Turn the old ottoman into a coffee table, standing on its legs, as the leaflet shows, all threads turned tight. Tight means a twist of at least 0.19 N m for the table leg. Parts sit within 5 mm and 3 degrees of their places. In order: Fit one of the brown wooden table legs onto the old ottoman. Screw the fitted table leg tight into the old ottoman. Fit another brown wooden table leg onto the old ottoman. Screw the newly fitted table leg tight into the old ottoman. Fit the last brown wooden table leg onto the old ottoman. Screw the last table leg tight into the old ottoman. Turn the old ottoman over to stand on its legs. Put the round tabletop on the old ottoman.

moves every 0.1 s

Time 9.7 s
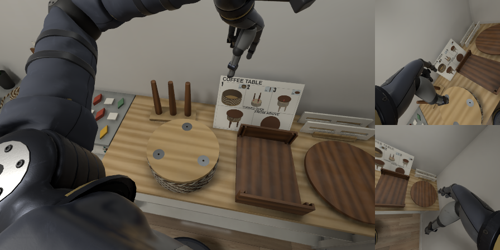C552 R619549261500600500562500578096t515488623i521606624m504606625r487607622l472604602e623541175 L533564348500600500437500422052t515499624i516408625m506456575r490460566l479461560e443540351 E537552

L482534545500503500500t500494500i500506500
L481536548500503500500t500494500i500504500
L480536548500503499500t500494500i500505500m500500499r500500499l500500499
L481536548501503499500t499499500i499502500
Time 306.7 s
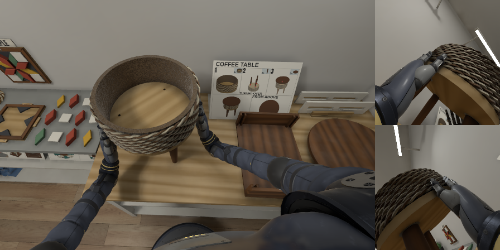C555 R497633350412454491523440577047t568590584i534646593m505658597r476651588l451624581e568622290 L446633337580454539560558445051t572413585i534354593m505341595r476352594l451376582e419627243 E483555

Lt489501509m499503502r511518518
Rm505476523 Lt489502510m499503502
R475493487505492492500 L528490503501509510500t489502509i501500499m500503502r512518519
R476496487503492492500i498497504 L528493502500509510500
R476499487 L527495502499509510500t489502509i501501499m500503502
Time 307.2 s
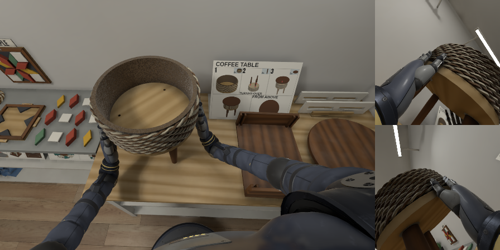C555 R497634350412453492524441578047t569590584i534646594m505658597r476651588l451624581e568622290 L446634337580455539560558444051t572413585i534353592m505340593r476352593l451376582e419627243 E483555

R476500488503491491500r499499499 L527497502499509510500t489500508i501500498
R476500488r500499500 L527497503i501500497m500502502
R476500488r500499500 L527498503500509509500t488500508i501499496m500502502r512518519
R476499489r500499500 L527496503t489501508
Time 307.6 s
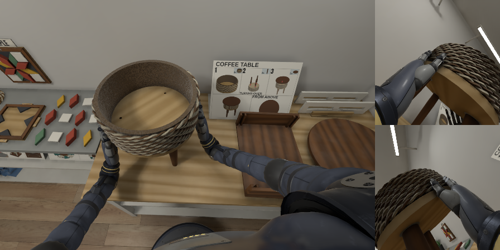C555 R497637350412454492523443579048t569589585i534646593m505658597r476651588l451624581e566623290 L446637336581456540559556442050t572412584i535353591m505340593r477352593l451376582e420627243 E483555

R476499489i498497503r500499500 L527496503t490501508i500499500m501503503r512519519
R476500488t496492511r499499499 L527497503t488500508i500501503m501503503
R476499488504492492500t496492511r499499499 Li499502504m500503503
R476499489r499499499 Lt487500509m500503504
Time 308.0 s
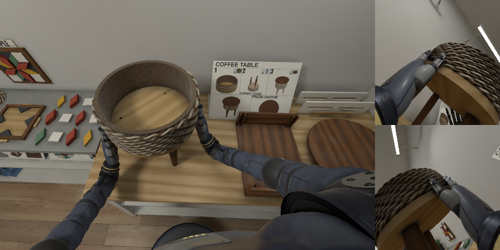C555 R497638351411455492522442578048t570589584i534646593m507658596r477651588l451624581e565623291 L446638337581457540558557442051t573412583i535352590m506339592r478352593l451376582e420627245 E483555

Rt496492511i498496505 Lt486500509i499502503
Rr498500499 Li499502504m499504504
Lm499504504r511520520
R478498488i498496506m502475524 L525496502t485499509i499503505m499504504
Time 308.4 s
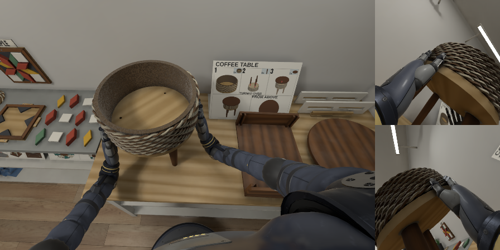C555 R496638351411455492522442578048t570589584i535646592m507658596r477651589l451624581e565623291 L446638337581458540558557442051t572412583i535352591m506339592r478351592l451376582e419627245 E483555

R481498489i497496506r499500498 L522496501m499504504r510520521
R485498491r499500498 L518496500m499504504r510521521
R490498493t495493511r499501497 L513495499i499503505m500504504
R495498494i497497504m501476523r499501496 L508495497t485499508m500503503
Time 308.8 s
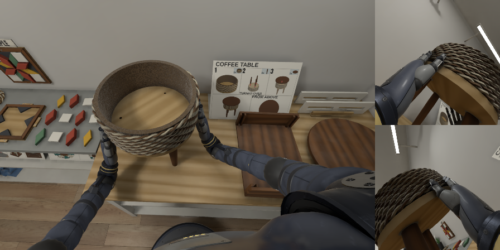C555 R498638351411456490520442579049t569587587i534645595m507656598r476650591l451624581e566622291 L445638336582459538556558441050t571413586i534354593m505341594r477352594l451376582e418627244 E483555

R500498496i498498503r500500498 L502495496t485499507
R507491498500494495500t495496507r501499501 L495488495499506504500m501501499
R513481500495495494500t496498503i501502498m502481517r501499502 L489477494494504502500t489498503i500499499m501499496r510517516
R512467504490497493500t499501499i502503496m503485513 L487462497488503500500t494498501i501498498m500498497r510512511
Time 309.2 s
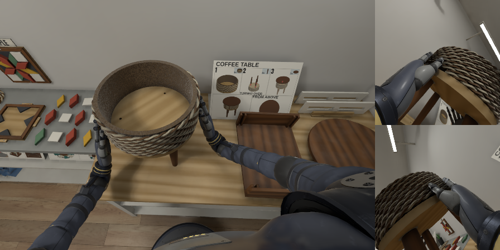C555 R502635351409459489515445582048t564582595i532643597m506647610r477647595l451624581e576620289 L441635334584461538554554436047t557412593i534356596m506345600r478363606l451376582e412626237 E483555

R505456508484498493500t503504494 L488449505483503497500t506500497r509506505
R499450513479498492500t504504494m502498501 L488445512477503495500t510501496m500498498r505504503
R497445520474499491500t503504494m501505496 L486441518473502493500t510501496i500499498r502499499
R496442523472499491500m499510491e542467500 L485440520471501492500t507501496r495489490
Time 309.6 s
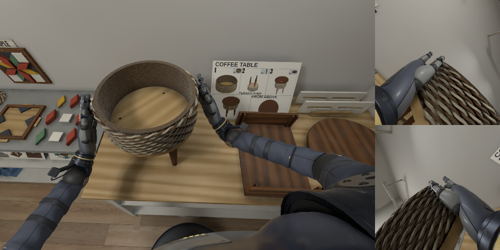C555 R502615359406466499509471595042t568586589i534646594m508640615r477648593l451624581e597610289 L435613341582469547555526421047t565412589i534355595m506343598r488368610l451376582e395619226 E483555

R496449518475499492500m498515485 L487447517474500492500r491485485
R497457513480500493500m498513486 L490454513478500494500r490488487
R496461511482500494500 L491458511480500495500r494494492
R492465508486498495500e473537476 L492465509484500496500
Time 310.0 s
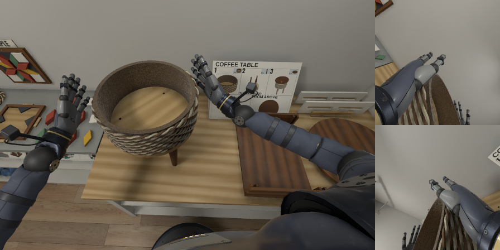C555 R501598366403476507508500600048t568587587i534646594m506655600r477648593l451624581e604606286 L430596347580478555556495417048t568413586i534357597m506343598r479354596l451376582e386611224 E483555

R492474507489498496500e456547476 L493474508487500496500
R494481509490501496500e456535488 L494478508489500496500
R494481510490502496500e468517503 L494477508490500497500
R493479510490501497500e479504515 L495477507489500497500
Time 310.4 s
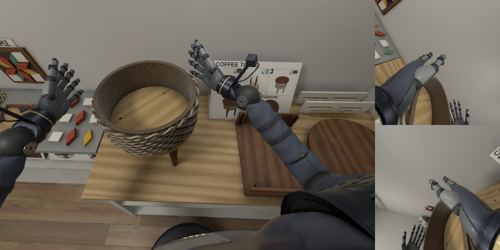C555 R498587369402482510507517598049t568587587i534646594m506657598r477648593l451624581e588620281 L428584351579485559555476420048t569413586i534357597m506343598r477353594l451376582e382606230 E483555

R491476510489500497500e483497524 L495475508488500497500
R484465513485500495500e475490539 L490461514481500495500
R477455517480500494500e467479555 L486446519474500492500
R476455518480500493500 L483440521471500491500
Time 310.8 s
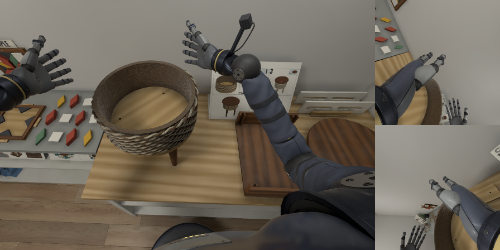C555 R491572376401491513508540591049t568587587i534646594m506657598r477648593l451624581e577616298 L423567357578496562552449431048t569413586i534357597m506343598r477353594l451376582e375593243 E483555

R479461516482500494500 L484442521470500492500
R485469511486500495500 L488447518474500494500
R491477508490500496500 L492454514478501495500
R495487503494500498500 L494464509483501496500
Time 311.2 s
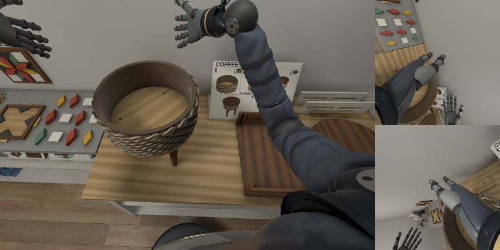C555 R484558381401501514512559580049t568587587i534646594m506657598r477648593l451624581e567603315 L418546365579513560545421457048t569413586i534357597m506343598r477353594l451376582e376572265 E483555

L495473507488500497500
R499499499 L496486504
L498495501498500500500
hold
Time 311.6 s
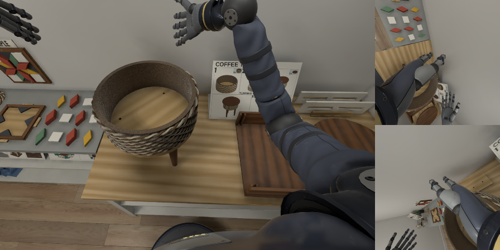C555 R484557381401502514512560579049t568587587i534646594m506657598r477648593l451624581e566601316 L416538367580517558542416467048t569413586i534357597m506343598r477353594l451376582e379563272 E483555

L500500500
hold
B498500496
B495500488
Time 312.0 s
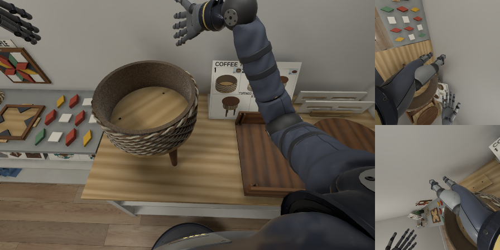C555 R484557381401502514512560579049t568587587i534646594m506657598r477648593l451624581e566601316 L416539367580518558543416467048t569413586i534357597m506343598r477353594l451376582e379563272 E483555

B491500478
L502499499 B487500469
R504499498 B482501460
L503499499 B479501451
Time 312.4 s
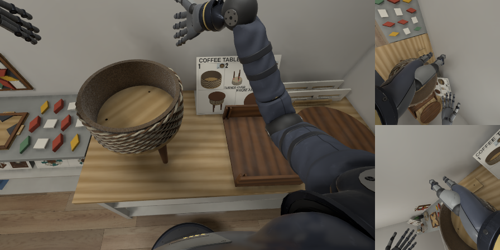C555 R484557381401502514512560579049t568587587i534646594m506657598r477648593l451624581e565601318 L416539367580517558542416467048t569413586i534356597m506343598r477353594l451376582e378563271 E483555

R503499499 L503499499 B476501444
L502499499 B473502438
B469502431
B467502427
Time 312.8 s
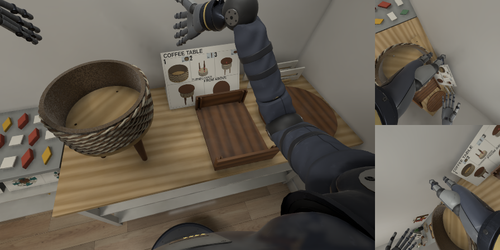C555 R484557381401502514512560579049t568587587i534646594m506657598r477648593l451624581e567601316 L417539367580518558542416467048t569413586i534356597m506343598r477353594l451376582e379563272 E483555

R502499498 B466503423
L501499498 B465503418
B464503417
L500500500 B463503418
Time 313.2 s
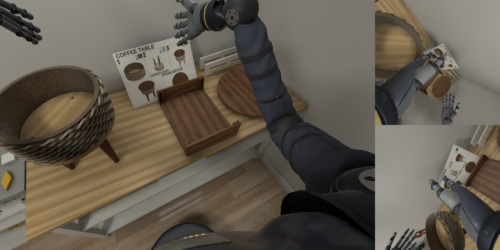C555 R484557381401502514512560579049t568587587i534646594m506657598r477648593l451624581e563601320 L417539367580518558543416467048t569413586i534356596m506343598r477353594l451376582e377563270 E483555

B463503417
B463503418
B464503420
B465503424
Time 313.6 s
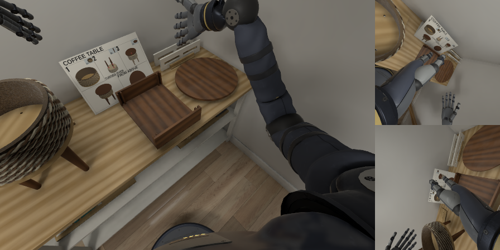C555 R484557381401502514512560579049t568587587i534646594m506657598r477648593l451624581e563602320 L417538367580518558543416467048t569413586i534356596m506343598r477353594l451376582e377563271 E483555

B467503428
B470503434
B473502441
R498500500 L498500500 B476502448
